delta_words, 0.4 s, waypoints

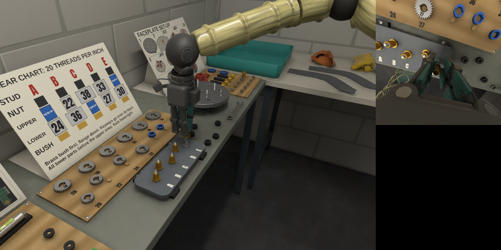R -11 424 663, 0 100 0, 46 0 89, 18. Camera 509, 1 53 85, 100 -1 0

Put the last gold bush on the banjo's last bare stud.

R left 1 down 21 away 1 close 18
